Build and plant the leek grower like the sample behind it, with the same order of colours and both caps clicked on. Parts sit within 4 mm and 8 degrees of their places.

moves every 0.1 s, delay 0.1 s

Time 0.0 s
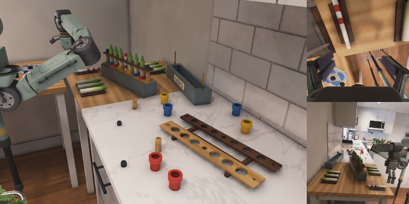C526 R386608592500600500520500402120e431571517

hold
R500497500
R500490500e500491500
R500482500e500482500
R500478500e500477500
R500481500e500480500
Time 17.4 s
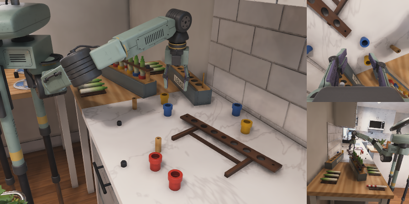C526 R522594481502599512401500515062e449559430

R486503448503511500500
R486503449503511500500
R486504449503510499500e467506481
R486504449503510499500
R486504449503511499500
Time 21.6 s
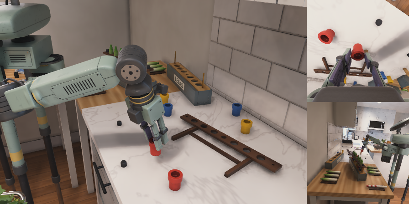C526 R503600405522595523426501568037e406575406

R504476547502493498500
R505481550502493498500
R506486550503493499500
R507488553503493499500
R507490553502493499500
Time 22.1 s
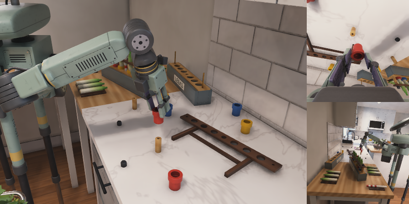C526 R505590432521593529418501558037e409569409

R507492552502493499500
R507494552502493499500
R508496553502493499500
R508497552502494500500
R509497553501493500500e524491511
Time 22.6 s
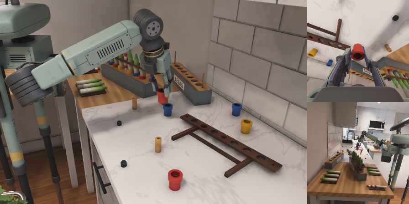C526 R509586460518592534412500547037e418566412

R509498553501493499500e525490513
R509499553501493499500e528495513
R508500551501493500500e536506513
R509500552500493500500e538506516
R510500552500494500500
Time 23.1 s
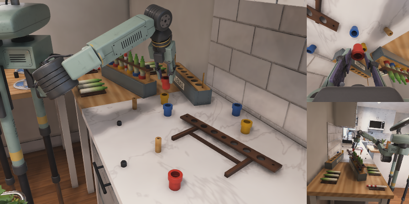C526 R513585489514592537406500535037e434564418

R509500551500494500500
R509501552499493500500e535501526
R510502553499493500500e539506530
R510502552499493500500e536503533
R509502551499494500500
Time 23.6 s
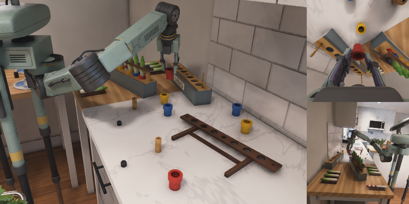C526 R519586517508593536403500523037e454564433

R509502552499493500500
R510502552498493499500
R511503552498494499500
R511502552498494500500e528507548
R511503551498493500500e526510550
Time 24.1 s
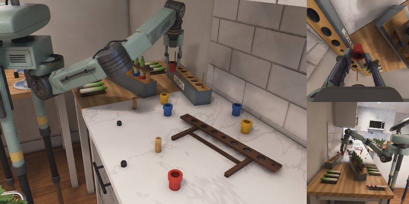C526 R524587545503594533401500510037e470562455

R511504551498493500500
R511504551498494499500
R512504550499495499500
R512505546
R511505539
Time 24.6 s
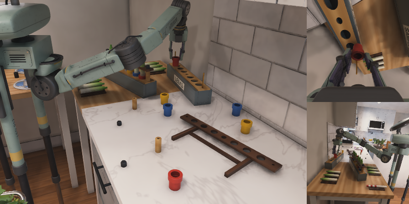C526 R530589573499595530400499499037e480564484

R508505529
R506506521500500499500
R504504510
R502501503
hold
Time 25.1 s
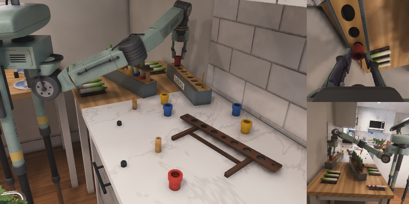C526 R533592585499595530400500499037e481565500

hold
R500502499
R499504499
R500506499
R500508500
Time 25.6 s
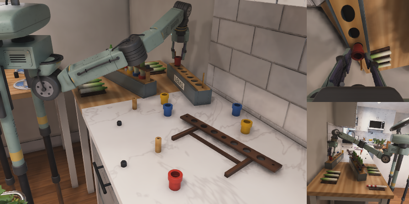C526 R533593585500595530400500499037e481565500

R500512500
R500514500
R500513499
R500511500
R500508500
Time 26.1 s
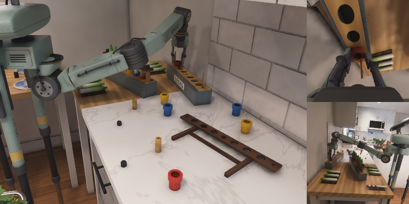C526 R533599585500595530400500499037e482568497

R500505500
hold
hold
R500500500500500500511
hold
hold
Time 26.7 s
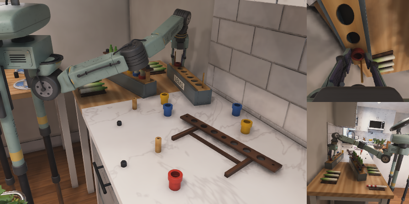C526 R533601585500595530400500499038e482569496

hold
hold
hold
R500488499
R500477496
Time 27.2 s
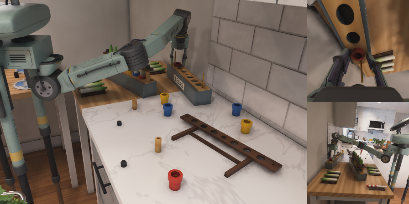C526 R533601585499595530400500499048e482569496

R497471482499500500500
R494473467497500500514
R492483454496500500500
R491494449495500500500
R491502446495500500500
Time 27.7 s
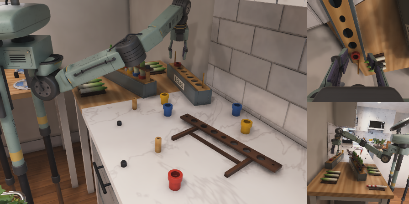C526 R531589569500597526400501499058e480563489

R491505447495500501500
R491506446495500501500
R491508445495499501500
R490509446495499500500
R490509446495500500500
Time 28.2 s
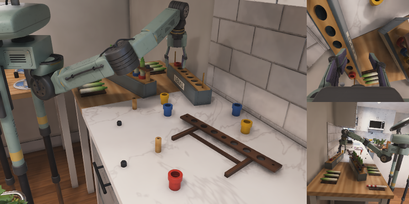C526 R526592540500598518400501499062e475562465

R490509447495500501500
R491509448495500501500
R491510447495500501500
R491510446495500501500
R491509446495500500500
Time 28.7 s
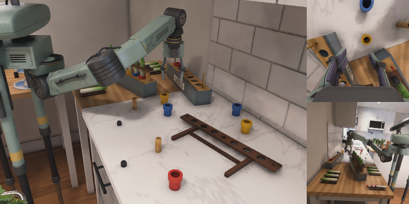C526 R521596512500600509400501499062e465564444

R491509448495500500500
R492508454495500501500
R493508459496500501500
R495507468497500500500
R496505478498500500500
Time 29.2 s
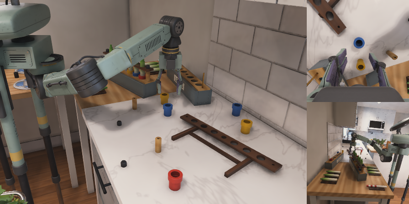C526 R516601487500600502400500499062e452567429

R498503488
hold
hold
hold
R500509501499500500500
R500519501499500500489
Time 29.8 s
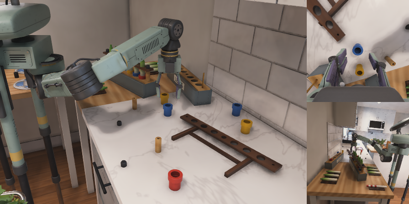C526 R516602482500600501400500499062e449568426

R500523500
R500521500500500500484
R500516500
R500511500
hold
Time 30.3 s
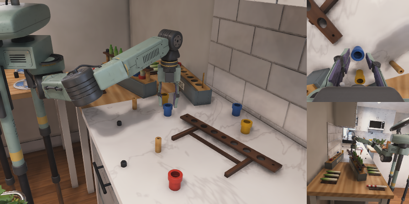C526 R516612483500600500400500499045e450573425

R500502500
hold
R500500500500500500489
hold
R500501500
hold
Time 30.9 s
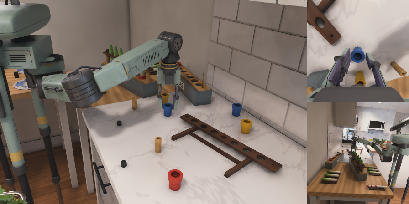C526 R516614483500600500400500499041e450573424

hold
hold
R500501500500501500495
hold
hold
hold
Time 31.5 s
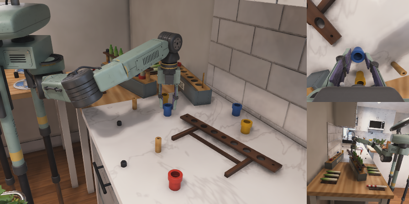C526 R516614483500600500400500500037e450573424

hold
R500493500
R501484502
R502474509
R504468518
R507466530
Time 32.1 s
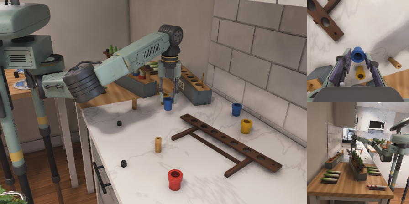C526 R516606485500600500400500500037e450570426

R509470539
R510476546
R511482548
R511487549500499500500
R511490550
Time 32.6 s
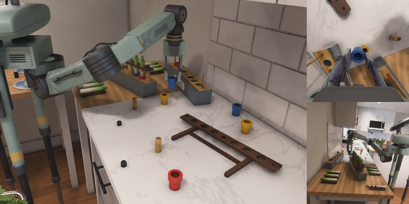C526 R521592508500600499400500500037e462561443

R512493551
R512495550
R512497552
R512498551
R512500550
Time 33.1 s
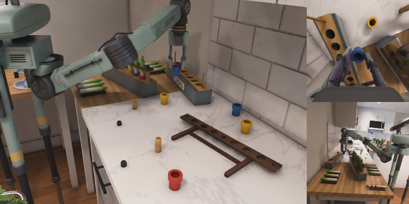C526 R528589535499600499400499499037e473557467

R511501550
R512502552
R512504551
R511505547
R510506540
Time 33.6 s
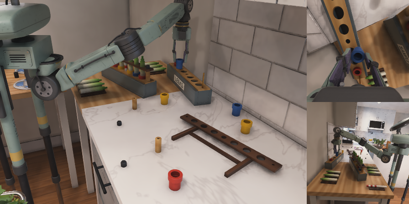C526 R534590562499600499400499499037e478559496

R508507530
R506507521
R504504511
hold
hold
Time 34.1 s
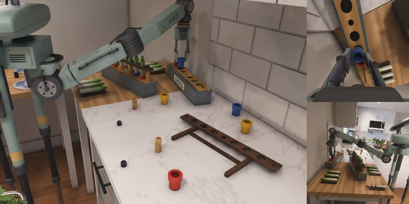C526 R537593575500600499400500499037e477562515

hold
R499503500
R499506499
R499509499
R500510499
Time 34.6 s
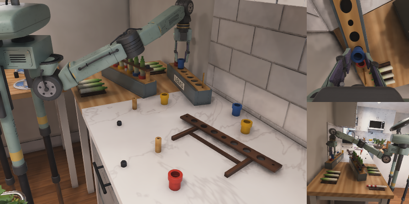C526 R536594574500600499400500499037e477562513

R500511500
R500513500
R500513500
R500511500
R500508499
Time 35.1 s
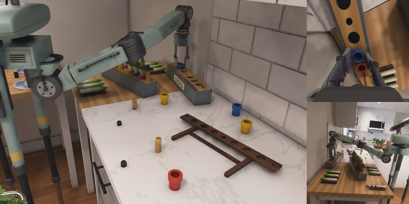C526 R536601574500600499400500499037e479565510

R500505499
hold
hold
R500501501500500500511
R500500501
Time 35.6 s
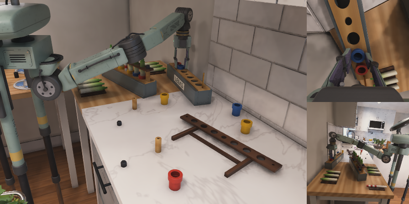C526 R536602574500600499400500499037e480566508

hold
hold
hold
hold
R500488500
R499476497
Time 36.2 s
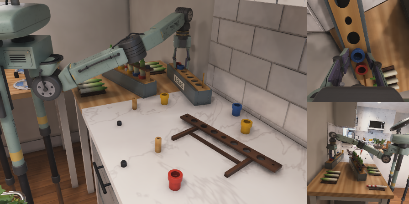C526 R536602574500600499400500499048e480566508

R494470484500501500500
R489473468500501500514
R486484455
R483497449
R481506447
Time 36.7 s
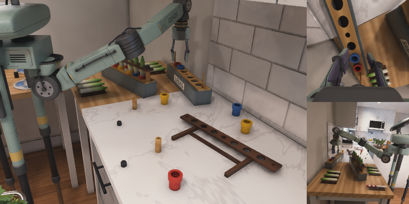C526 R532590563501600500400501500054e478559497

R481510447
R481512448
R481513448
R481513447
R482512449
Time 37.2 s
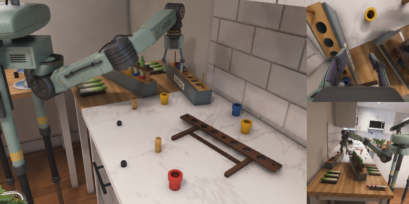C526 R522595534501600500400501500062e473559463

R484512454
R486511460
R489509469
R492507477
R496504488
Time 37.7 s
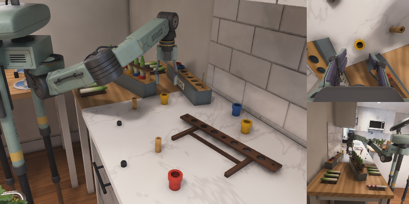C526 R514601512501600500400501500062e462563442

hold
hold
R500500500
R500502500
R500510500
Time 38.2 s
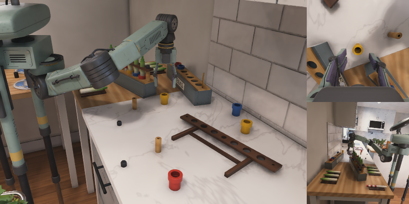C526 R513602509500600500400500500062e460564439

R500519500500500501489
R500523500
R500521500500500500484
R500517500
R500512500
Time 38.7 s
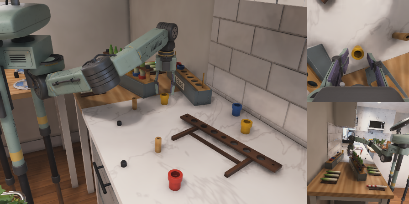C526 R513611509499600500400499500047e461568438

R500507500
hold
hold
R500499500500500500489
R500500500
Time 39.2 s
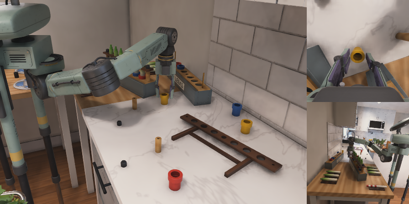C526 R513614509500600500400500500045e461570437

hold
hold
hold
R500501500500500500495
hold
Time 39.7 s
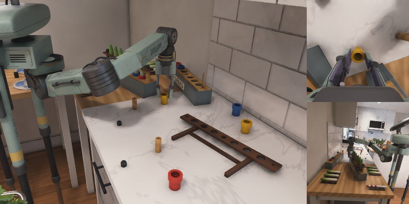C526 R513614509500600500400500500037e461570437

hold
R500493500
R501483502
R503472507
R506464513
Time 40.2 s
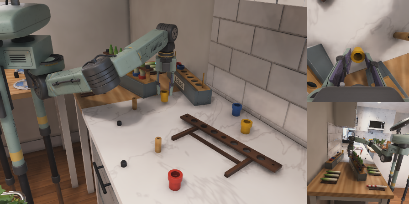C526 R514609509500600500400500500037e461568438

R511462523
R516465532500499500500
R520474540
R522482545
R523490548
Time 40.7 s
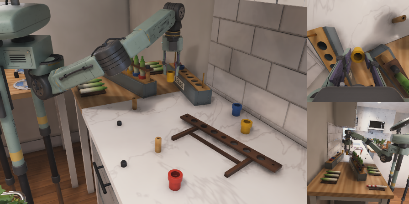C526 R521592525499600500400499499037e468559454

R524495548
R524500549
R524503548
R521505543
R519506538
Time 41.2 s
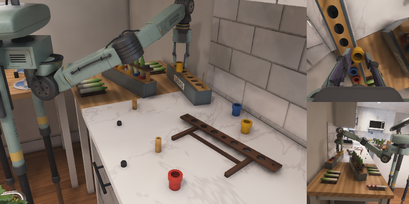C526 R534590551499600500400499499037e477559484

R515507529
R511507520
R506504510
hold
hold
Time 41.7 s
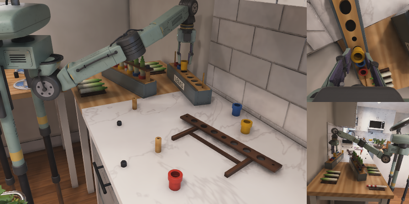C526 R539592562499600500400499499037e479561503

hold
R501504501
R502507502
R501509502499500500500
R500510500
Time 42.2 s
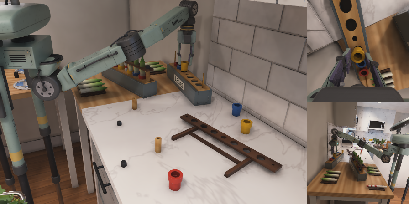C526 R540594563500600500400500499037e479562503

R500512500
R501513500
R500513500
R500511499
R500508499
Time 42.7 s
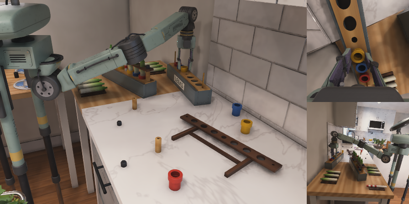C526 R540601563500600499400500499037e480565501

R500505500
hold
hold
R500501500500500500511
hold
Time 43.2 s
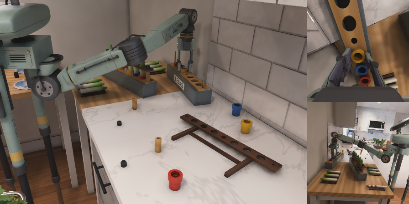C526 R540602563500600499400500499037e481566499

R500500500
hold
hold
hold
R500489500
R501476498500499500500
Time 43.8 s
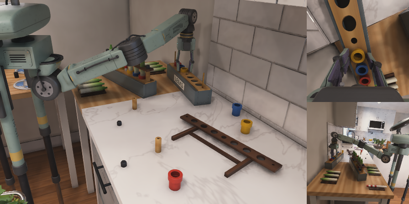C526 R540603563500600499400500499048e481566499

R503465490498494500500
R506463478496488500514
R509469465496485499500
R512477456496484499500
R514484451495483499500
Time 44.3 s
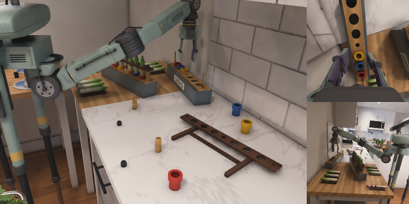C526 R542586554501600495401500484053e477559503

R515489451495483498500
R515493452495483498500
R517496452495483498500
R518499453496483498500
R519502457496483498500
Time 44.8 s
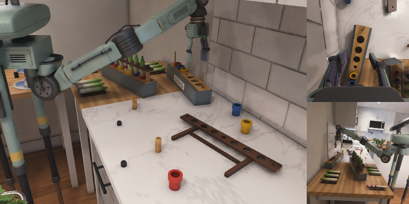C526 R550581528507599488411500454062e476555490

R521504458496482498500
R522507461497482497500
R523510463497482497500
R523512466497482497500
R525514468497482497500
